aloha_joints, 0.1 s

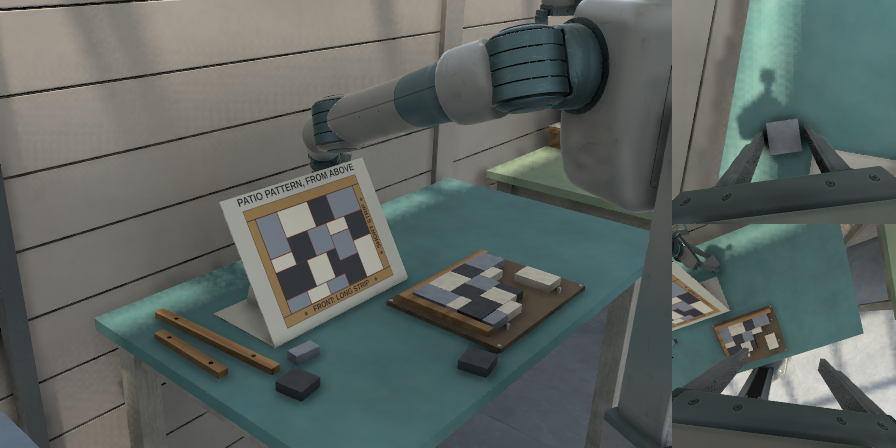R joints 107 38 -84 117 -71 98 -99, 499 -158 1358, 0 0 -100, 0 -100 0, 128. L joints 68 23 -93 42 -89 56 -29, 790 265 906, 14 -15 -98, -72 -70 0, 73. Torso joints 938. Base. Camera -786 847 1628, 87 -32 -38, -35 -94 1
[1.181, 0.405, -1.620, 0.724, -1.554, 0.978, -0.503, 0.57, 1.869, 0.670, -1.470, 2.047, -1.231, 1.713, -1.728, 1.00, 0.938, 0.000, 0.000, 0.000]

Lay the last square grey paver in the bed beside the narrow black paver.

[1.176, 0.400, -1.620, 0.715, -1.555, 0.971, -0.508, 0.57, 1.869, 0.671, -1.469, 2.048, -1.231, 1.713, -1.728, 1.00, 0.938, 0.000, 0.000, 0.000]
